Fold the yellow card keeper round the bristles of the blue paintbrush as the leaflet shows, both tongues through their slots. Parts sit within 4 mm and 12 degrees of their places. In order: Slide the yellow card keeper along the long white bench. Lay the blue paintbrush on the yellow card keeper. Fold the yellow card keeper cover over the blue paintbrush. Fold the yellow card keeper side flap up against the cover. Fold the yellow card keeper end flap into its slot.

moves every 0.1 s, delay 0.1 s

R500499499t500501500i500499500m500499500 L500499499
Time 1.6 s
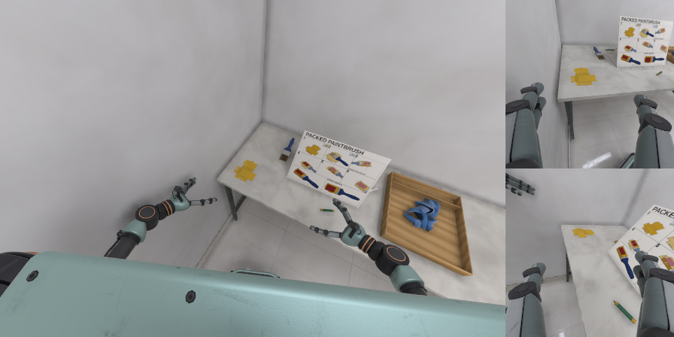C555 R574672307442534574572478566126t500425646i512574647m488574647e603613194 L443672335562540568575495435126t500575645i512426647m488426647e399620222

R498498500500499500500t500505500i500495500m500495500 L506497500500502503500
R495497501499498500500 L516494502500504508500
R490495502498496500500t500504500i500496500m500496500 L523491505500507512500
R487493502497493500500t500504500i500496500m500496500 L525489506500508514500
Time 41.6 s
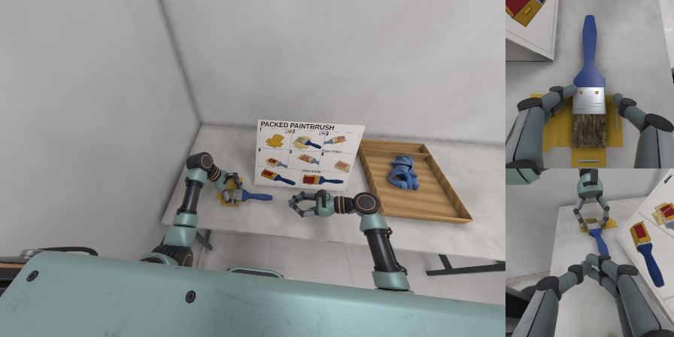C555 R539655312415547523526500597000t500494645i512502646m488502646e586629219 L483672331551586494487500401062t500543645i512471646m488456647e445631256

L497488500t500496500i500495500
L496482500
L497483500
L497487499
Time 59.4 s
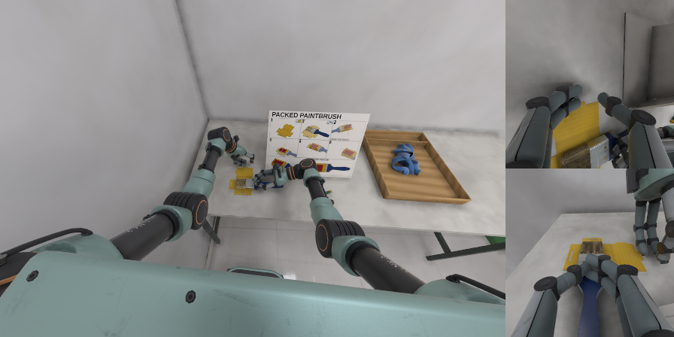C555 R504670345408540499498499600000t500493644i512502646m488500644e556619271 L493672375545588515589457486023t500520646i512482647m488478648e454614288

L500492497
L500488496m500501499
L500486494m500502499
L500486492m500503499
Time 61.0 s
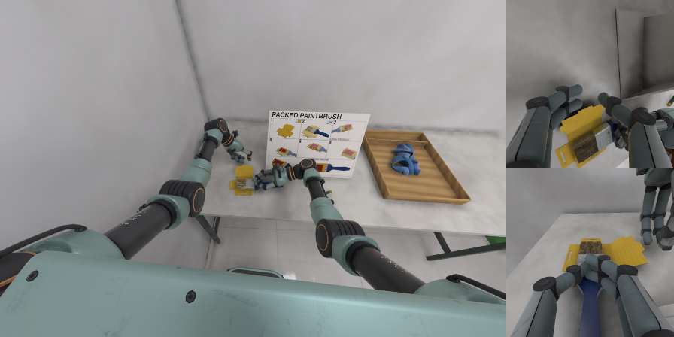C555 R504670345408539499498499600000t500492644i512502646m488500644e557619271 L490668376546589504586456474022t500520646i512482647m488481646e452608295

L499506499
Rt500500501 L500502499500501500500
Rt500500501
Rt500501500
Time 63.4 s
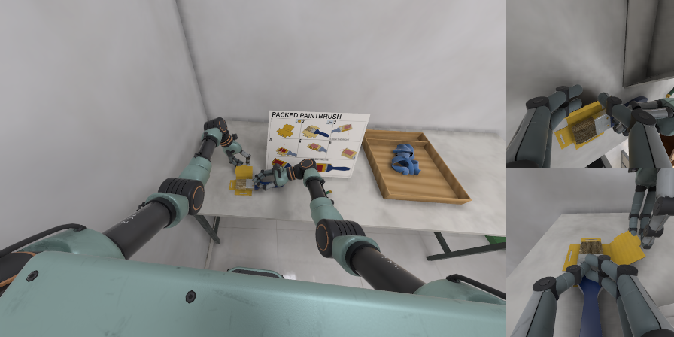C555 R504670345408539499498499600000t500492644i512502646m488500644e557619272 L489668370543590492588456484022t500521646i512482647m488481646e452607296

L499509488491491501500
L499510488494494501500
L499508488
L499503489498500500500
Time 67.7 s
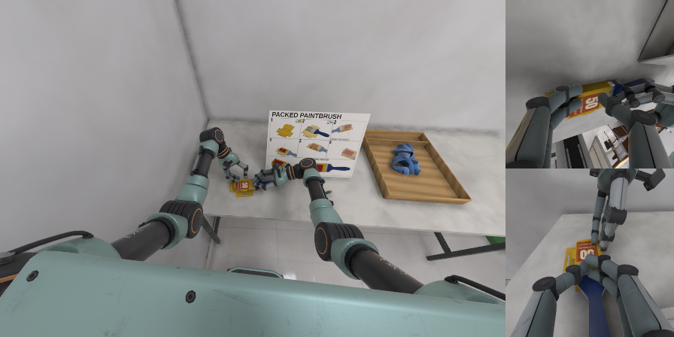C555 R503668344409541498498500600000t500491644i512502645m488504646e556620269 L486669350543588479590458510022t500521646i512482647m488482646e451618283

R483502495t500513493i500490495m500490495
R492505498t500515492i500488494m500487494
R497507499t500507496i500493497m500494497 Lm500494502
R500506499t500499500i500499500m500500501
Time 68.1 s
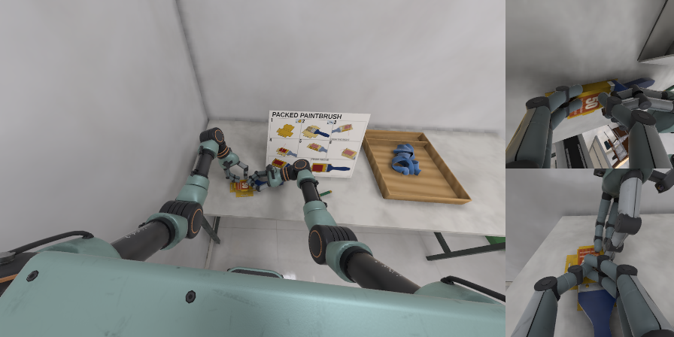C555 R497669343409541498498500600000t500495642i512500645m488501644e552621268 L486669350544588479590458510022t500521646i512482647m488482646e451618283

R501505499t500497501i500502501m500503502 Lm500494503
R501506498
hold
L500501499
L500494496500498499500
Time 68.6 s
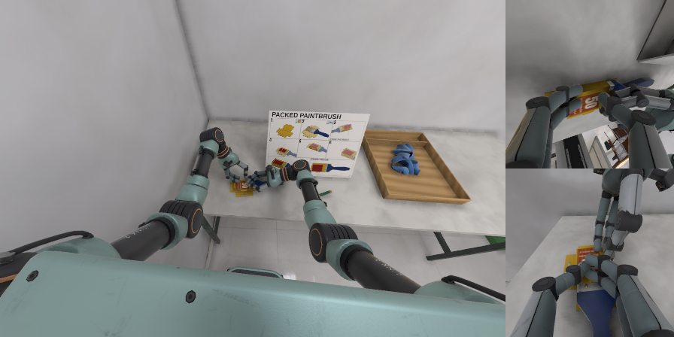C555 R497669344408540498498499600000t500492643i512502646m488500644e552621269 L486669351544588480590458510022t500521646i512482647m488481647e451618284

L500487491500495499500
Ri500499500m500504502 L500489480503492500500m500500499
L501495468505489501500m500504498
L502501461506487500500
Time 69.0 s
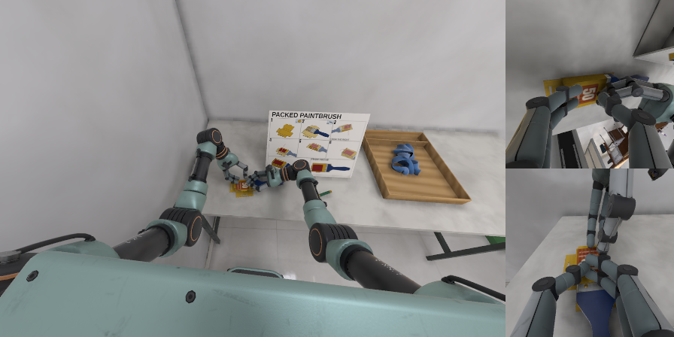C555 R497669343408540498498499600000t500492644i512501646m488499644e552620269 L486666346545588484589457515024t500520646i512482647m488477649e450623277

R500506498i500501500 L504505457507486500500m500503499
L504507462505488501500
L503508476503493501500
L502508489
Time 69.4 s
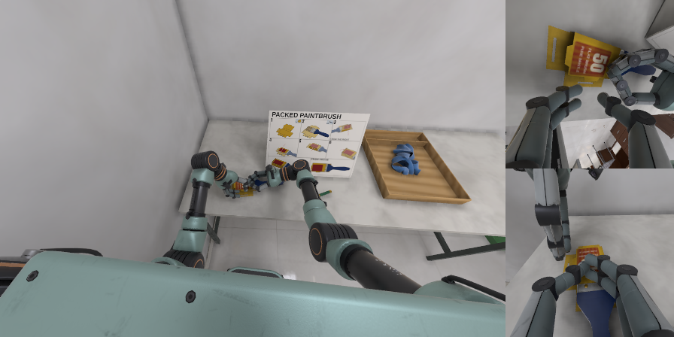C555 R497669344408540498498499600000t500492644i512501646m488500644e552620270 L487667330546589502585456528022t500520646i512482647m488480647e454632252

L502506495
L501503498500500500500
hold
hold
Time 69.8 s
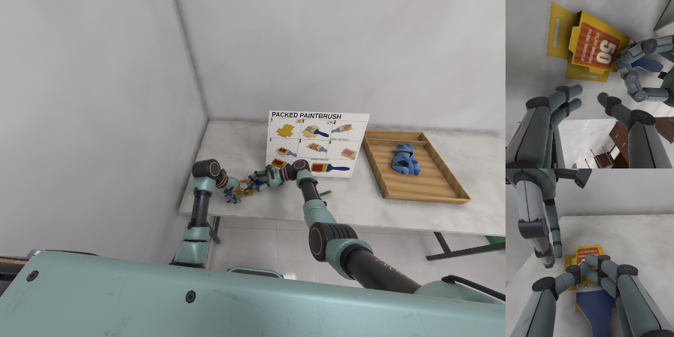C555 R497669344408540498498499600000t500492644i512501646m488499644e552620270 L488670327545589504585456530022t500520646i512482647m488481647e456632247

hold
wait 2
L499503499500499500500
L499507499500498500500
L500508499500498500500
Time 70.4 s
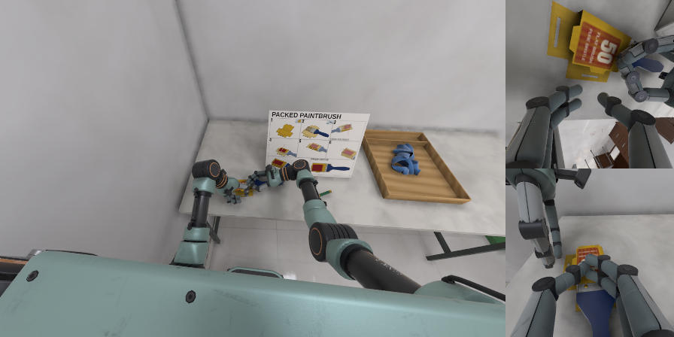C555 R497669344408540498498499600000t500492644i512501646m488500644e552620270 L488670326545589504585456530022t500520646i512482647m488481647e456632246

L500506500
L499503502500499500500
L499501504
L500500505
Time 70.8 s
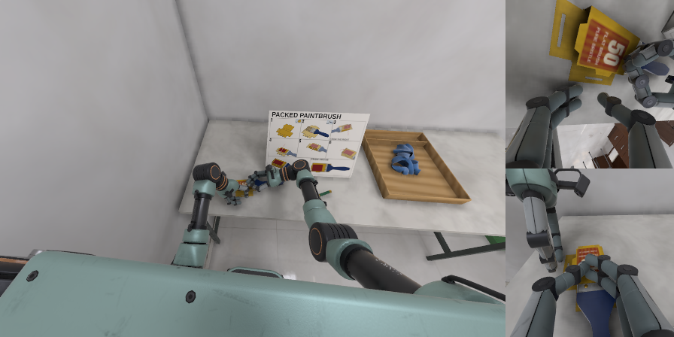C555 R497669344408540498498499600000t500492644i512501646m488500644e552620270 L488673327545589505584456532021t500520646i512482646m488481647e455632246

L500500504i500498501
L499497503
L499493503
L499491504i500498500
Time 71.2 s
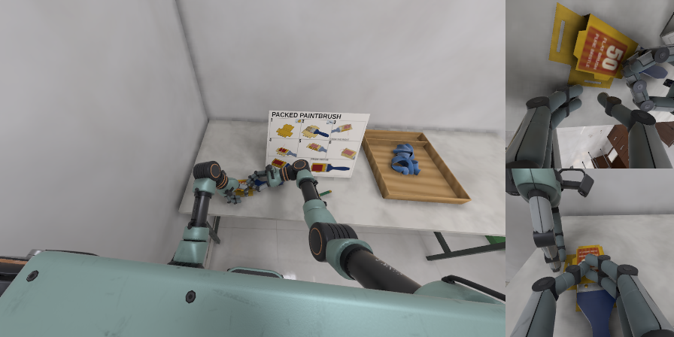C555 R497669344408540498498499600000t500492644i512501646m488500644e552620270 L488673328545589505584456532022t500520646i512482647m488481647e455632247

L499491505i500498500
L499491506
L499492507
L499494509
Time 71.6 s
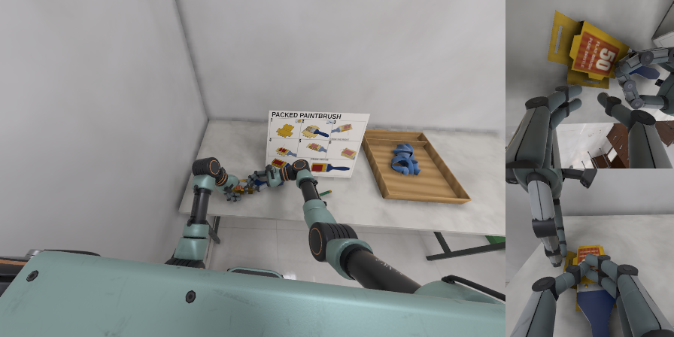C555 R497669344408540498498499600000t500492644i512501646m488500644e552620270 L487669330545589505584456532022t500520646i512481647m488481647e455632249

Rm500503502 L499496509
L499498508
L500500506
L500499502i500497501
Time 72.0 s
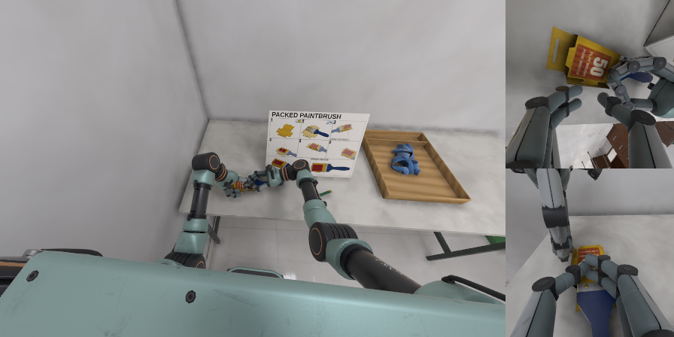C555 R497669344408540498498499600000t500492644i512501646m488500644e552620270 L487667333545589505584456532022t500520646i512482646m488481647e454631253

L500497498
L499496494500501499500i500497501
R501506497 L497496491500502499500i500501500
L494497489500504500500
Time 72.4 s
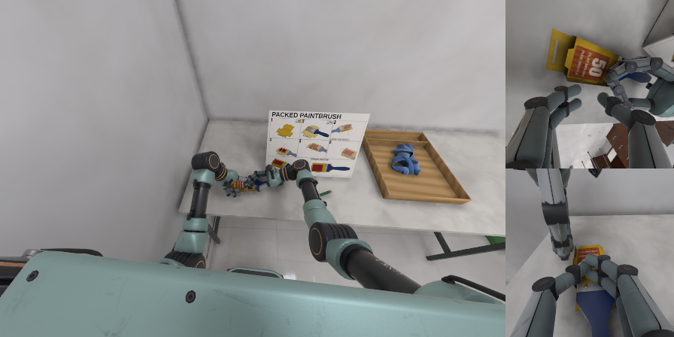C555 R497669344408540498498499600000t500492644i512501646m488500644e552620270 L487666333545589505584456532023t500520646i512479647m488481647e454631253

L494498488500505500500
L496498491500504500500
L497499495
Rm500503502
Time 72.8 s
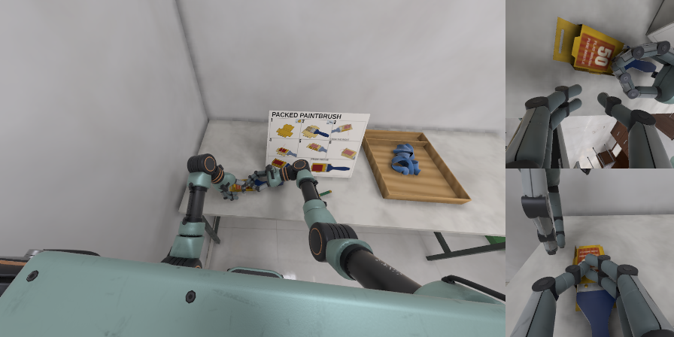C555 R497669344408540498498499600000t500492644i512501646m488500644e552620270 L485665328546589502585456527022t500520646i512481647m488481647e452632250

Rt500501500 L500500499
L500500499
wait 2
R504499498 L494501503502505501500t500504500i500496500m500496500
R508493499 L487503507505509502500t500509500i500491500m500491500
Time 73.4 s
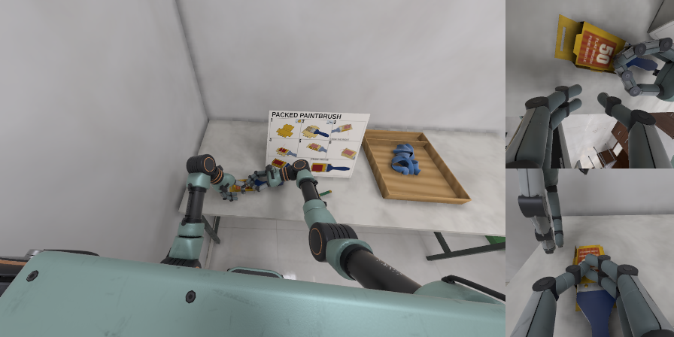C555 R497669344408540498498499600000t500492644i512501646m488500644e552620270 L485665327545589502586456527022t500520646i512481647m488481647e452632249

R515493501 L482505511506511502500i500492500
R521497502 L482505514507511502500
R517502501t500501500m500499500 L487504522505508502500
R508506500 L493504529
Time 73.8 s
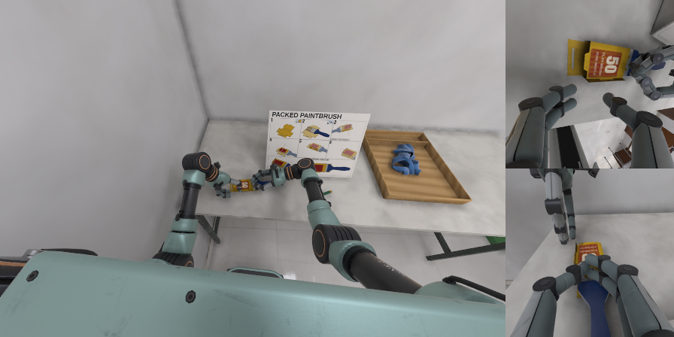C555 R503668344409541498498500600000t500492644i512502646m488503646e555621268 L478668332543590502590457510039t500528646i512473647m488473647e446632253

R503508500 L496502525
R501506500t500501500 L498501515
R501506498 L499500507
R501506497 L500500503
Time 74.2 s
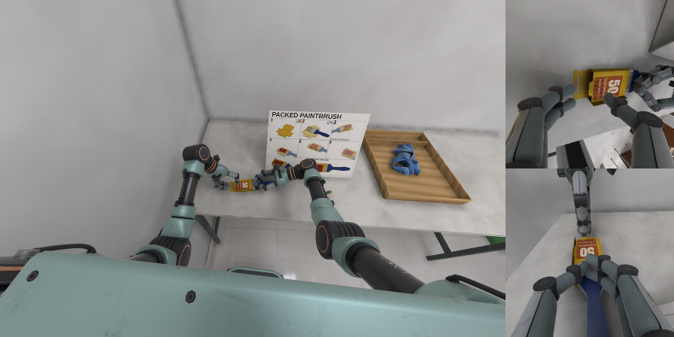C555 R505670345408540498498500600000t500492644i512502646m488500645e557620270 L476669342542591502590457506040t500529646i512472647m488472647e443630262

hold
R501507498 L500500501
hold
hold
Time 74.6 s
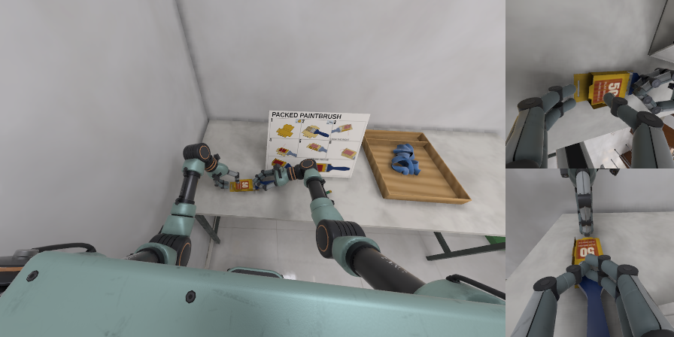C555 R505670345408539498498499600000t500492644i512502646m488500645e557620271 L475669343542591503590458506040t500529646i512472647m488472647e443629264

hold
L501503500
L501506501
L501506501
L502505501
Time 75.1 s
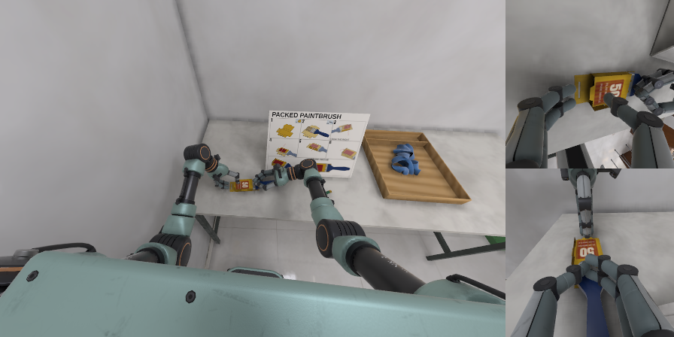C555 R505670345408539498498499600000t500492644i512502646m488500645e557619272 L476671343542591503590458506040t500529646i512472647m488472647e443629264

L503503501
L504501500
L505500500
L506499500
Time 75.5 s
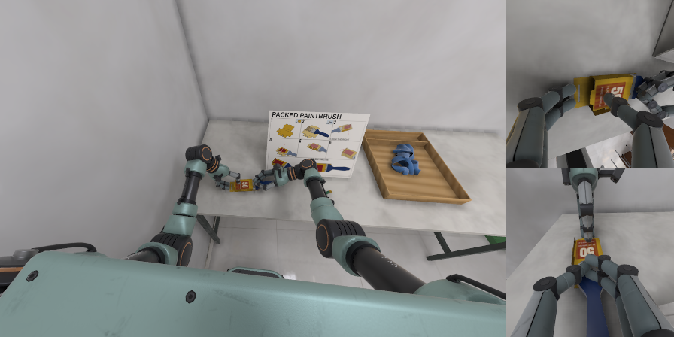C555 R505670345408539498498499600000t500492644i512502646m488500645e557619272 L477672344542591503590458506040t500529646i512472647m488472647e444629264

L504496500
L504493500
L504491500m500503500
L506490500i500503499m500504499
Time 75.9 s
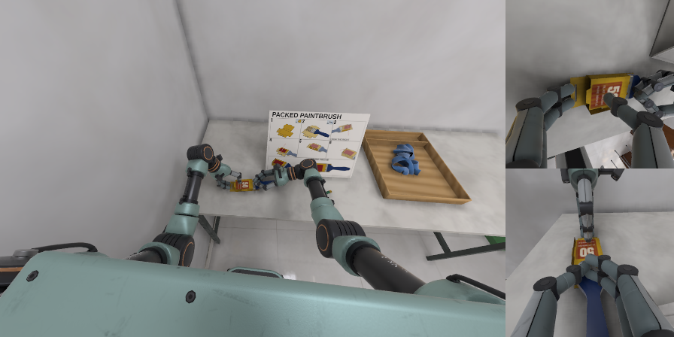C555 R505670345408540498498499600000t500492644i512502646m488500644e557619272 L478671344542591503591458506042t500529646i512470647m488469647e446629264

Rm500502501 L508491500i500504499
L510493501i500504499m500505499
L509496501
L508498500i500502500
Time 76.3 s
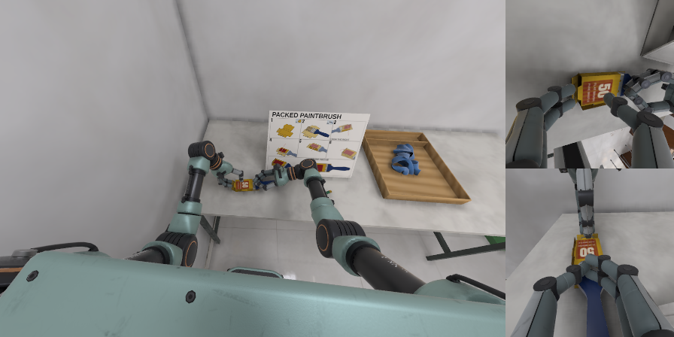C555 R505670345408540498498499600000t500492644i512502646m488500644e557619272 L481667344542591503590458506040t500529646i512472646m488472646e448629265

L508499500
L507499500
L502498500i500499501
L499496500m500500501
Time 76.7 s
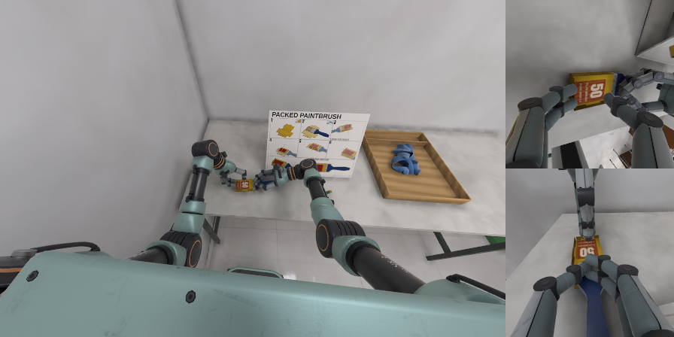C555 R505670345408539498498499600000t500492644i512502646m488500644e557619272 L483666344542591503590458506038t500529646i512473646m488473646e451628265

L498494500i500499500
L496493499501500500500m500499500
L492490492505500501500
L488487486509500501500
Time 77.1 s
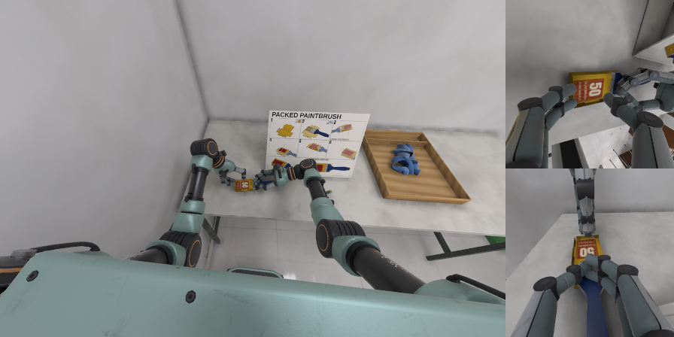C555 R504670345408539498498499600000t500492644i512502646m488500644e557619272 L482664344542591503590458506039t500529646i512472647m488473647e450628265

L489489484509500500500
L492493488508500500500
L495496493505500501500
L498498497
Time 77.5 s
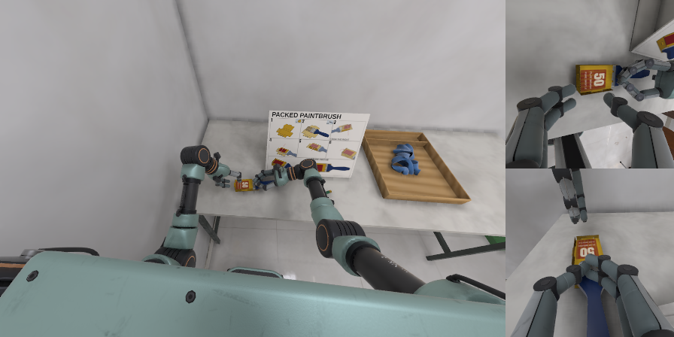C555 R505670345408539498498499600000t500492644i512502646m488501644e557619272 L478660339542590515591458501040t500529646i512472647m488472647e447632255

L500499498501500500500
hold
hold
hold
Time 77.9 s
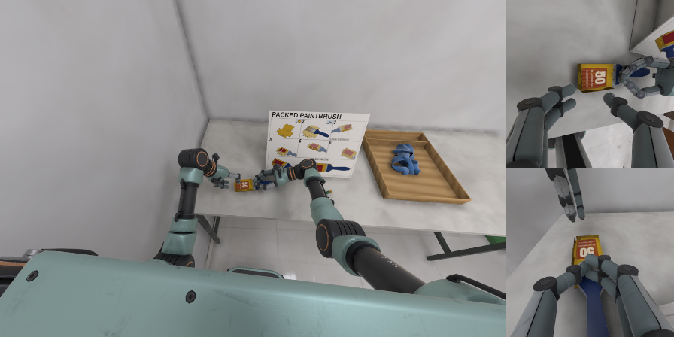C555 R505670345408539498498499600000t500492644i512502646m488500644e557619272 L477659338541590517591458500040t500529646i512472647m488472647e447632252

L500500500
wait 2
R501499497t500501500i500501500 L500497499501500500500t500504500i500496500m500496500
R503491497499500498500t500492501i500510502m500512503 L500495497503500500500t500513500i500488500m500487500
R508478495500501496500t500477502i500527502m500528503 L501492495504500500500t500520500i500480500m500480500
R514469492501502493500t500467501i500531501m500531502 L501490493505500500500t500525500i500475500m500475500
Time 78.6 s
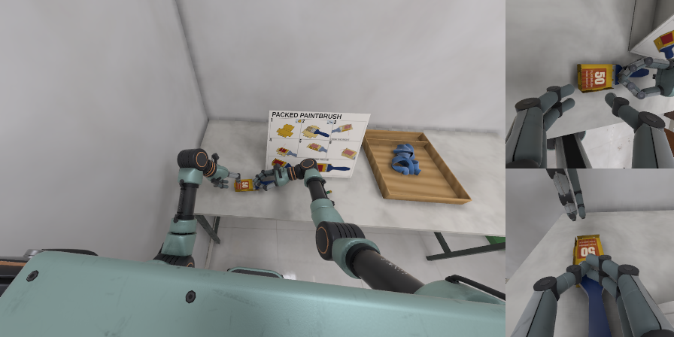C555 R505668344409541498498500600000t500491645i512504646m488504646e557621269 L477658337541589519591458499049t500534646i512468647m488468647e447632251

R519469489500503491500t500472500i500530500m500530500 L501489492506500500500t500519500i500481500m500481500
R520472490500503490500i500520499m500520499 L501490493506500501500
R515481493500502493500 L501494497
R509489496500501496500 L501497499502500500500
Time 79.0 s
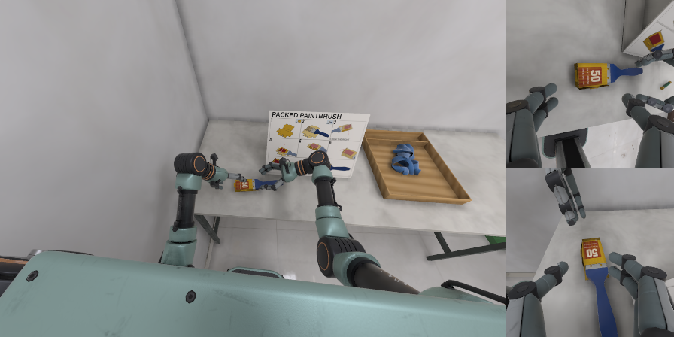C555 R513656341415552502502499600063t500458646i512538647m488538648e557626261 L478654335540588526591459496097t500558646i512444647m488444647e449633246

R504495498499500498500
R501497499
R500498499 L499498498
hold
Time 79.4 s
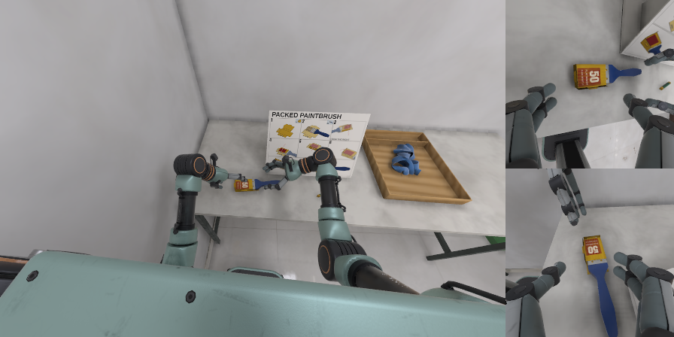C555 R515653340417556503503500600070t500456646i512543647m488543647e558626259 L478654335540587528591459495099t500559646i512443647m488443647e450633245

hold
R500499499 L500500499
hold
hold
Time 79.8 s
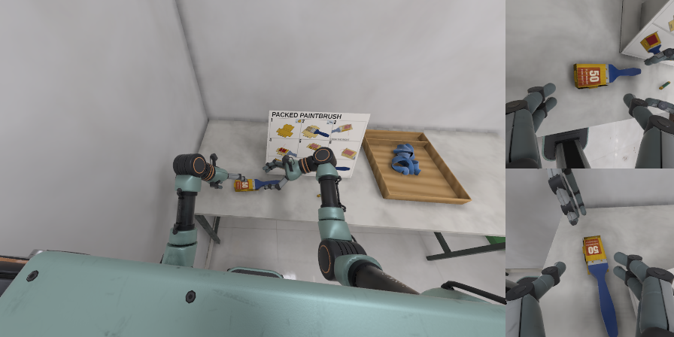C555 R515653340417556502503500600070t500456646i512543647m488543647e558626259 L478653334540587528591459495100t500559646i512443647m488443647e449633245

hold
hold
hold
hold
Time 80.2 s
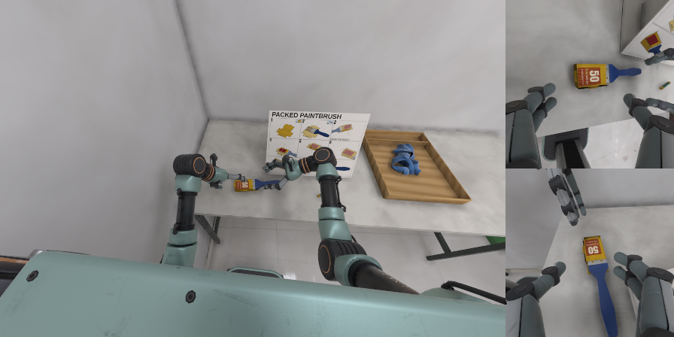C555 R515653340417556502503500600070t500456646i512543647m488543647e558626259 L478653334540587528591459495100t500559646i512443647m488443647e449633245

done
